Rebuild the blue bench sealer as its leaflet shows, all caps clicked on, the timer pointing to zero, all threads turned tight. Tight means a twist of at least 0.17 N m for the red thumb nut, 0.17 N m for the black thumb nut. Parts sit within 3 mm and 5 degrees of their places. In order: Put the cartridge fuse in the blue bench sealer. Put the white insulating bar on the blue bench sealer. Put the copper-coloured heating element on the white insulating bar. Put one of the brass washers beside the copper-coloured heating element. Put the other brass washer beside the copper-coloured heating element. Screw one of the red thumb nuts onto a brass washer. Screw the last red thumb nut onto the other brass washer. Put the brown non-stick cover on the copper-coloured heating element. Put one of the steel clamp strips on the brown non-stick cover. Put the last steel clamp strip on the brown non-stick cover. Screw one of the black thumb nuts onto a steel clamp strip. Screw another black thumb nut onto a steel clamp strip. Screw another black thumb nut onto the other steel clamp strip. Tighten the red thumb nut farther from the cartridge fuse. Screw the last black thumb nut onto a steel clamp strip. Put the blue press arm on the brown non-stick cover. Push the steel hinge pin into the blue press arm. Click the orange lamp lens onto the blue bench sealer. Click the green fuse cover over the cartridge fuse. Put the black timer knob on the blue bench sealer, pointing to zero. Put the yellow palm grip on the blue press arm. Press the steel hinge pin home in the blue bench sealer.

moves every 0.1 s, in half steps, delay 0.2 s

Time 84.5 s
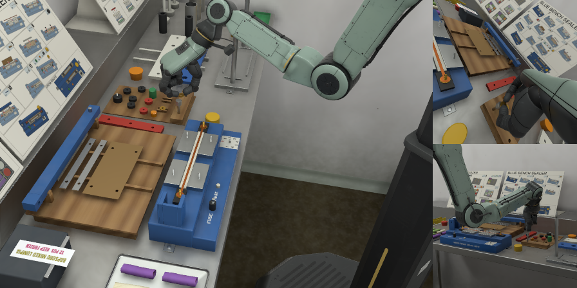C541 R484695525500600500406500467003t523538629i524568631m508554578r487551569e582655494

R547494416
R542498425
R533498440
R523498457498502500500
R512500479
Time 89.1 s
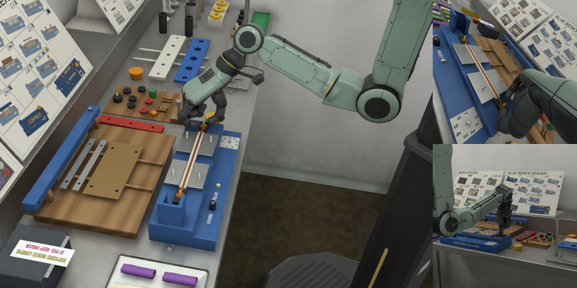C541 R499697496500600500405500468014t522533629i523579631m508552589r487548579e604659480

R495478513
hold
hold
R500500500
hold
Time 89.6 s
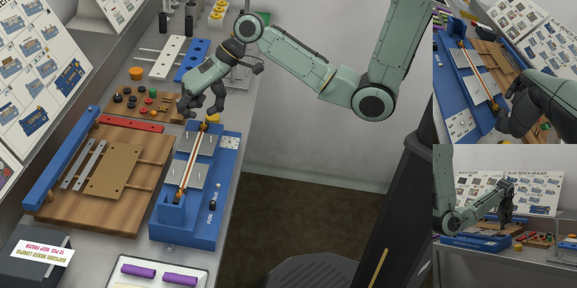C541 R499691498500600499405500468014t522533629i523579631m508552590r487548580e602659481

R493500509t500501500i500499500
R482500522500498500500t500503499i500497499m500500498r500500498
R468502540t500501500i500499500m499500500r500500499
R454506556500498500500t500503499i500498499m500500499r500500499
R445510567t499500500i500501500m500500501r500500501
R440514575502498500500t500499500
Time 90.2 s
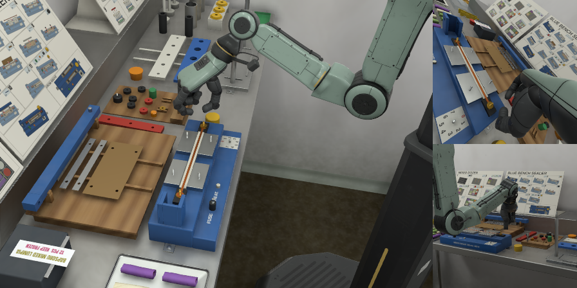C541 R495691503500600500406500467011t522535628i523577630m508552589r487548579e597659483

R439518579502496500500t500499501
R438522577
R442526573500498502500
R447530566
R458530555502498502500
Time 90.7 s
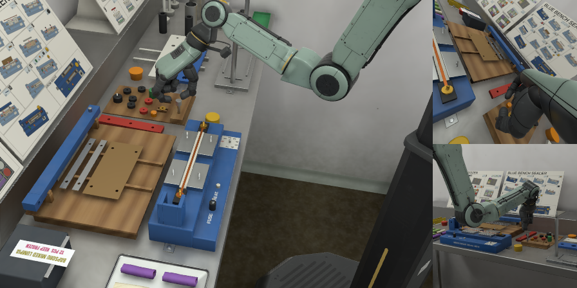C541 R479696524501600499407501464012t522535629i523578630m508552589r487548580e577654496

R470526540
R482518522
R493508507
hold
hold
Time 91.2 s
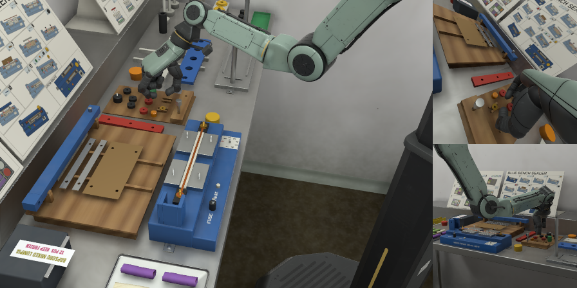C541 R469703537501600499407500463011t522535629i523578630m508552589r487548580e566648505

hold
R503516494
R505532489
R505536487
R503530492
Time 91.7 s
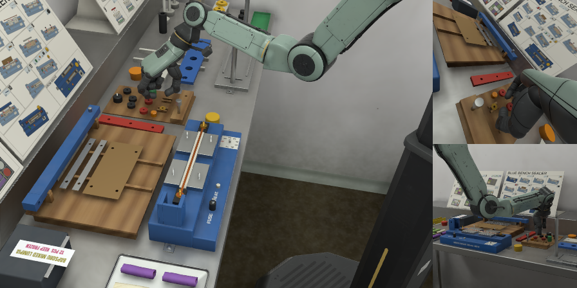C541 R469705537500600500407500463011t522535629i523578630m508552589r487548580e566648505

R502524496
R502518498
R500510500
R500504500t500500499
hold
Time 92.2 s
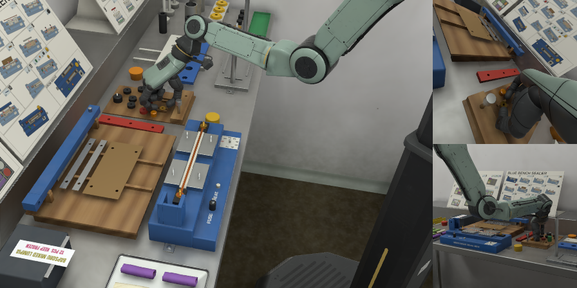C541 R469713535500600500407500463011t522535629i523578630m508552589r487548580e567649504

hold
R502500500t500503500i500497500
R502498500t500502500i500499500
R500498500t500503499i500497499m500500497r500500497
R500498500t500503499m500500496r500500496
R500500500i500498499
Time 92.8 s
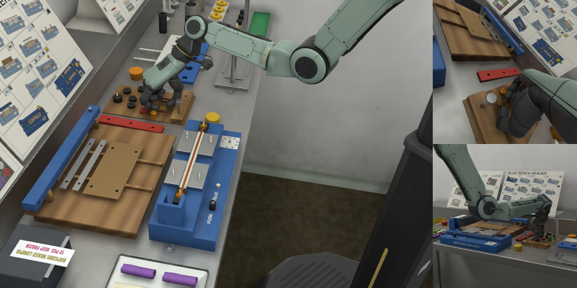C541 R470712535500600500407500463009t522536628i523577630m508552589r487548580e567649504

R500504500i500498500m500500496r500500497
Rt500501500m500500496r500500497
Rt500502500m500500496r500500497
Ri500499500m500500496r500500497
Rt500498501i500501501m500500507r500500506
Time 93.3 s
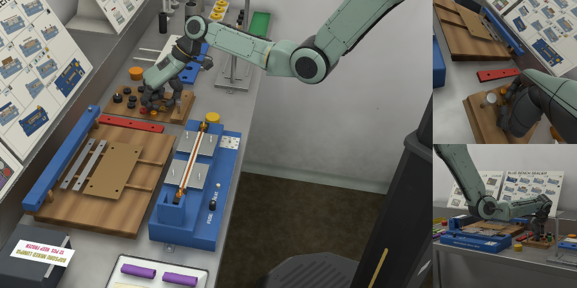C541 R470713535500600500407500463005t522539627i524574629m508552583r487549574e567649504

Rt500499501i500500501r500500507
Rt500503501i500496501m500500508
Rt500504501
Rt500504500i500495500
Rt500499500i500499500
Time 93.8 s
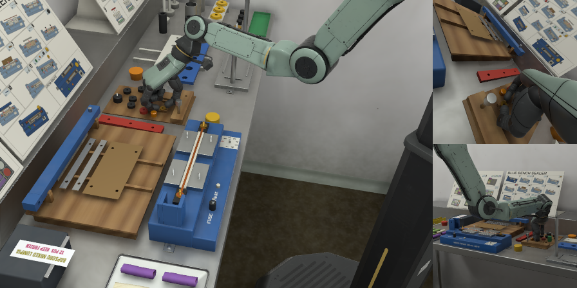C541 R469713535500600500407500463004t522540628i524573631m508552589r487548579e567649504

Rt501502498i501497498m500500499r500500499
Rt501503498i501496498m500499496r500500496
hold
Rm500500496r500500496
Rt501504498m500500496r500500497
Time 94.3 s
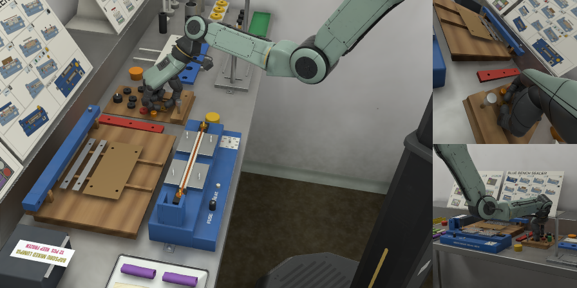C541 R469713535500600500407500463001t522541629i524571631m508552588r487549578e567649504

Rm500500496r500500497
Rm500500496r500500497
hold
Rm500501497r500501498
hold
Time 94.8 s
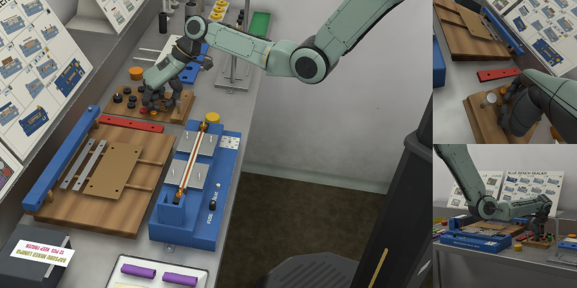C541 R470713535500600500407500463001t522541629i524571631m508552582r487549572e567649504

hold
Rm500501499r500501498
hold
R500498500
R500496500
R500494500
R500492500
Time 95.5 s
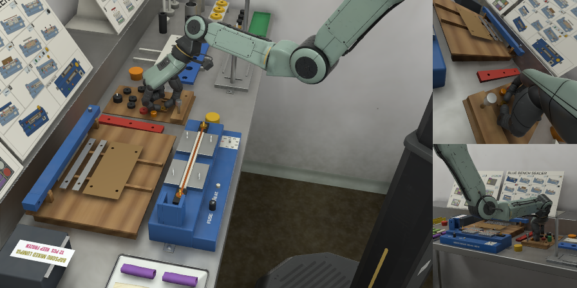C541 R470712535500600500407500463002t522541629i524571631m508553578r487550569e567649504

R500488500
R500488500
hold
R500498500
hold
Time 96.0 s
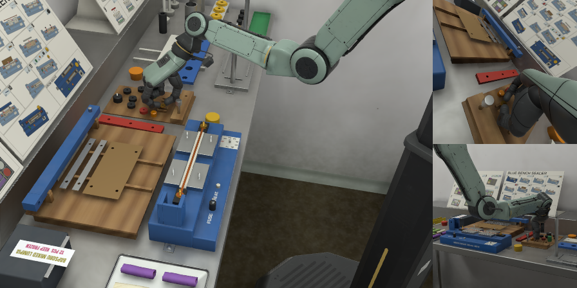C541 R470710535500600500407500463002t522541629i524571631m508553578r487550569e568649504

hold
R486496485
R472494469
R464488446
R461484426500498500500
R468480411
R479476402
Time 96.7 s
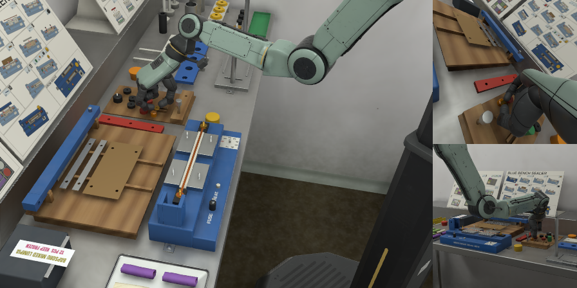C541 R464709528500600500407500463002t522541629i524571631m508553578r487550569e565649502

R490476398
R500478395
R506478395500498500500
R512478396
R519478399498498500500
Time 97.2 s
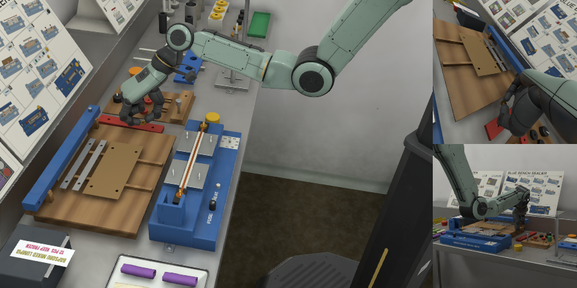C541 R459702501500600500407500462002t522541629i524571631m508553578r487550569e567651491

R525480401
R531482400
R533482402
R539484403500498500500
R545486404
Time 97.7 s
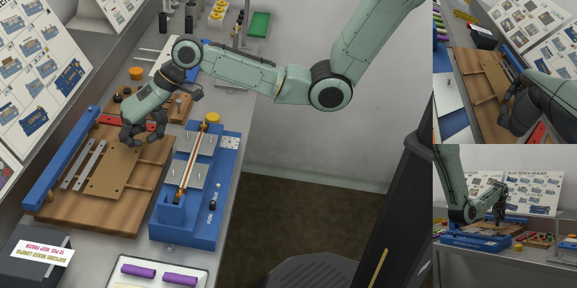C541 R463697475500600500408500461002t522541629i524571631m508553578r487550569e575654482

R550486408498498500500
R554488411
R557492421
R557494431
R546496446
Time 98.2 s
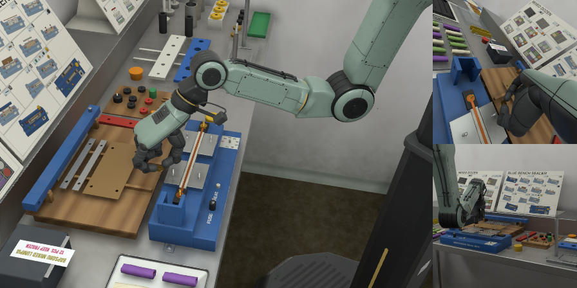C541 R477692446500600501408500460002t522541629i524571631m508553578r487550569e585657476

R534498464498498498500
R518500484
hold
R500500500
hold
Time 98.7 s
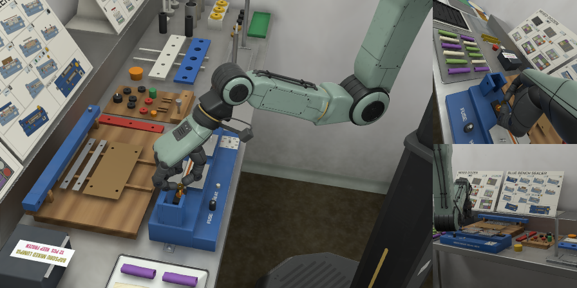C541 R488691433500600500408500460002t522541629i524571631m508553578r487550569e592658476

R500502500
R498508502
R498514504
R498512502
R498508500
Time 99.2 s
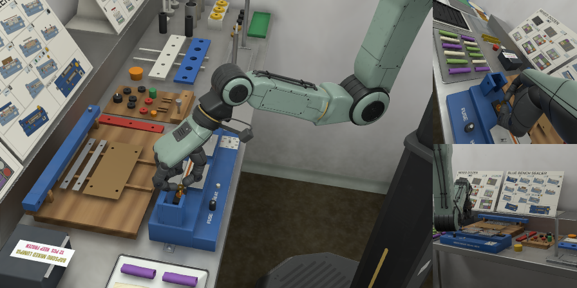C541 R488692433500600500409500460002t522541629i524571631m508553578r487550569e592658476

hold
R500500498
R502500498
hold
R502502500
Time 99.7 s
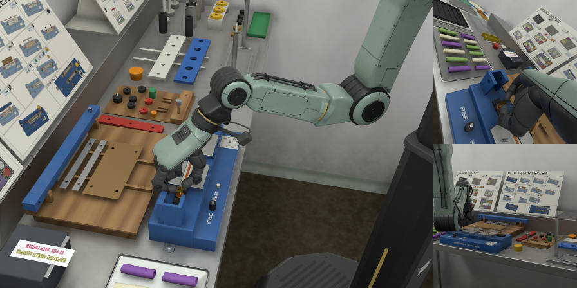C541 R487694434500600500409500460002t522541629i524571631m508553578r487550569e592658476

R502502502
hold
R500502502
R498502502
hold
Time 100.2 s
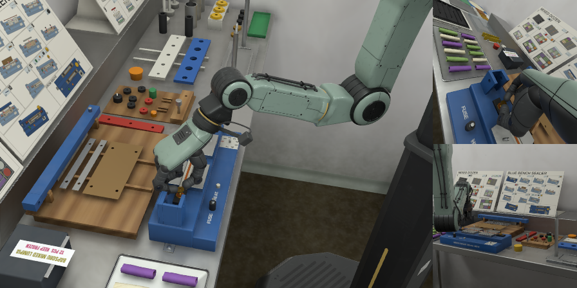C541 R488694434500600500409500460002t522541628i524571631m508553578r487550569e593658476

R498500500
R498500498
R498506498
R500510500
R502512500
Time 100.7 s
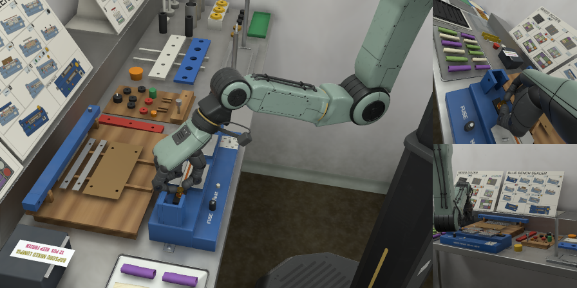C541 R487695434500600500409500460002t522541628i524571631m508553578r487550569e593658476

R502512500
hold
R500502500
hold
hold
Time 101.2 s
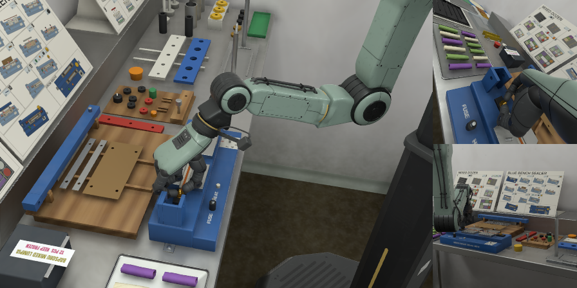C541 R488697434500600500409500460002t522541629i524570631m508553578r487550569e593658476

Rt500503499i500497499
Rt500501500i500499500
Rt500499500i500501500
hold
Rt500498500i500502500
Rt500496500i499505500m500499504r500499504
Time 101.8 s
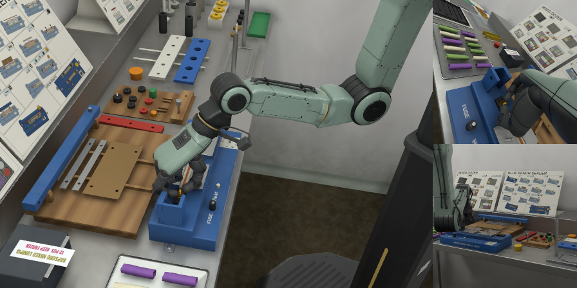C541 R488698434500600500409500460002t522541629i524570631m508553578r487550569e593658476

Rt500493501i499508499m500500507r500499506
Rm500499508r500498508
Rt500497500m500500507r500499506
Ri500501500r500499504
R500498500r500500503
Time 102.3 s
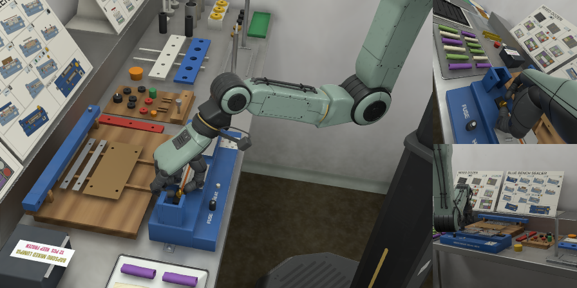C541 R488698434500600500409500460012t522534629i523578630m508553585r487549575e593658476

R500486500m500500501
R500474502
R497470508
R495474513
R495484509
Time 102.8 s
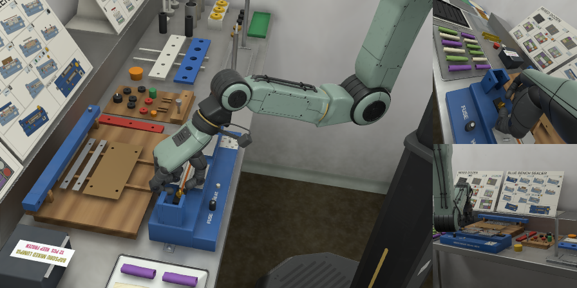C541 R488695434500600499409500460013t522533629i523579630m508552589r487548580e593658476

hold
hold
hold
Ri500500501
Rt500497505i499505507m499500505
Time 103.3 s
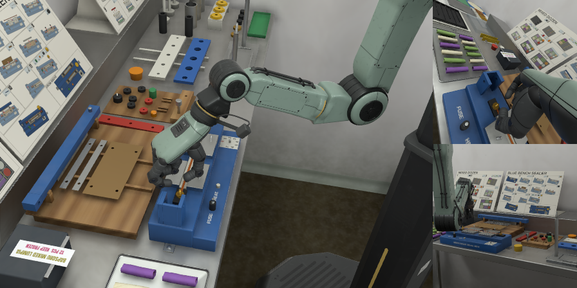C541 R487691436500600500409500460013t522533629i523579630m508552589r487548580e591658476

Rt500486515i500519517m498504524
Rt501472520i503534519m498529550
Rt499461514i506536511m500556552
Rt499469504i505524501m502567533
Rt497482498i505510498m502539512
Rt498493498i503504499m501522501
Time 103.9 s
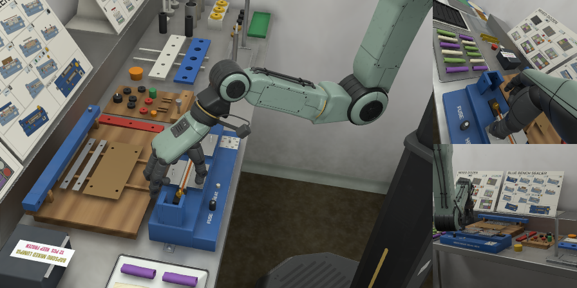C541 R487691436500600500409500460087t522499650i527619651m507591646r487548580e591658476

hold
hold
hold
Rm500501500
hold
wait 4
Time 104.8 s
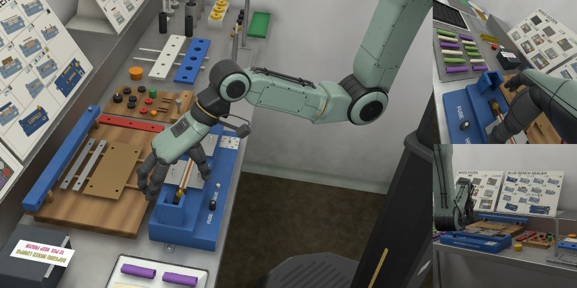C541 R487691436500600500409500460115t520487647i530625649m508626650r487548580e591658476

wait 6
R497484510t500508502i500495501m500497500
R493468525t500511501i500491501m500494500
R483464548t500514501i500489500m500491500
R474468571t500511500i500490500m500489500
R470474588t500510500i500490500m500489500
R467482596t500510500i500490500m500489500
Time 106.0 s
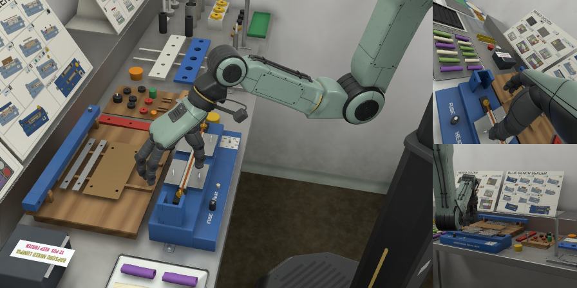C541 R484685443500600499409500460097t520500649i530614650m508618650r487548580e589658476

R465488599502500500500t500511500i500489500m500489500
R467492598t500511500i500489500m500489500
R467496598502496500500t500510500i500489500m500489500
R465498599502492500500t500509500i500489500m500489500
R465502599500488500500t500508500i500489500m500489500
